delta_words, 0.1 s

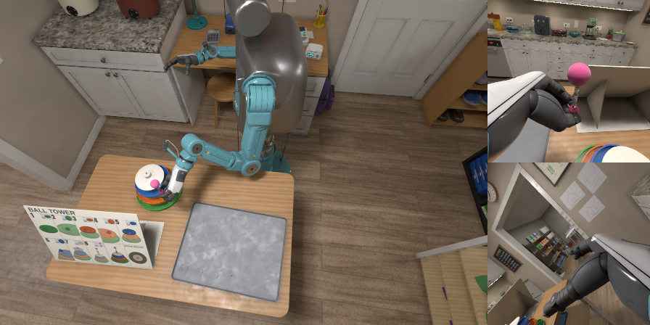R -365 839 979, -31 0 -95, -95 -3 31, 96, tips 15 -12 123, 21 106 124, 4 106 125. L -338 855 342, -70 70 -12, -16 0 99, 11, tips 16 -32 124, 21 -58 125, 4 -57 126. Base. Camera 1075, -3 88 48, 100 4 0

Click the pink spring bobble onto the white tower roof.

R right 0 L left 39 up 11 away 39 cw 5 close 11t501480493i499513495m501507496 B500500500
